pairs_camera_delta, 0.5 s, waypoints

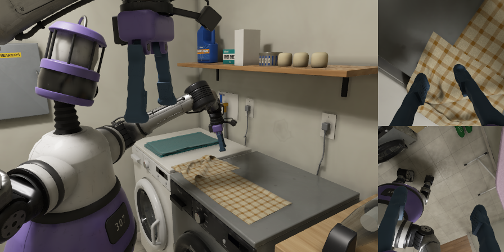R -51 -30 398, 3 96 26, -26 26 -93, 100. L 167 102 1377, 24 95 22, -17 26 -95, 41. Camera 582, -3 -96 -26

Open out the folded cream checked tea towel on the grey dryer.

R: position x=+0 y=+0 z=+0 | L: position x=+46 y=+76 z=+18 rotation rx=+0.3 ry=+0.2 rz=+2.9 grip=-3
